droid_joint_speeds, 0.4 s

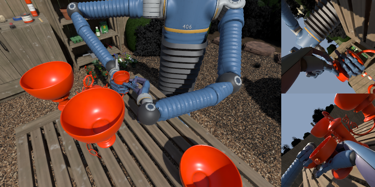R joints 107 83 -141 130 108 37 52, 568 -305 155, 42 91 0, 91 -42 1, 28, tips 15 4 145, 23 51 142, 6 43 138, -10 57 139. L joints 66 -1 -63 65 145 -103 -170, 593 -298 206, -53 -85 0, 85 -53 0, 9, tips 23 -22 145, 23 -61 142, 5 -31 68, -8 -29 61. Torso joints 321. Camera 1110 -133 651, -70 -14 -70, -17 99 -3

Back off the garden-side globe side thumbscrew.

[0.00, 0.00, 0.00, 0.00, 0.00, 0.00, 0.00, 0.89, 0.000, 0.000, 0.000, 0.000, 0.000, 0.000, 0.000, 0.000, 0.000, 0.000, 0.000, 0.000, 0.00, 0.00, 0.00, 0.00, 0.00, 0.00, 0.00, 1.00, -0.003, -0.010, 0.000, 0.005, 0.032, 0.003, 0.000, 0.000, 0.000, 0.000, 0.000, 0.000, 0.000]
